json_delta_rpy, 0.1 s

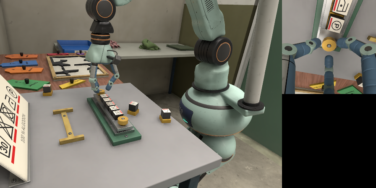R 443 132 68, 0 0 -100, 100 4 0, 34, tips 0 -25 147, 22 12 146, -22 13 147. Base. Camera 443 774 323, -20 -90 -39, -98 19 8

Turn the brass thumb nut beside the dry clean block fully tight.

{"arm": {"rotation": {"roll": 0.0, "pitch": 0.0, "yaw": 12.1}}}
